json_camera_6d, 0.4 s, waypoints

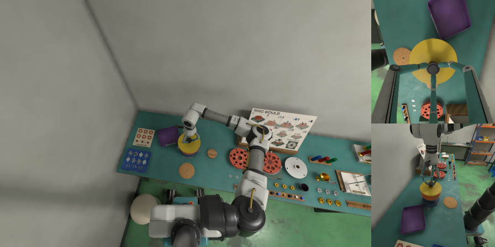R 26 115 1108, 0 48 87, 66 -66 36, 32, tips 0 -22 198, 19 11 199, -19 12 199. Base. Camera 1225, 0 -48 -88
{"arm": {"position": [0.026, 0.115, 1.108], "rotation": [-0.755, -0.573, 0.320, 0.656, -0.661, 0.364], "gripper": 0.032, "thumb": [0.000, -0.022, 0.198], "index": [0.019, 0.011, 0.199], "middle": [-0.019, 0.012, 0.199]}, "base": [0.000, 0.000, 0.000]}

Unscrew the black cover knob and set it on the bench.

{"arm": {"position": [0.026, 0.115, 1.108], "rotation": [-0.956, 0.256, -0.140, -0.292, -0.836, 0.465], "gripper": 0.017, "thumb": [0.000, -0.010, 0.195], "index": [0.002, 0.002, 0.193], "middle": [-0.003, 0.002, 0.194]}, "base": [0.000, 0.000, 0.000]}
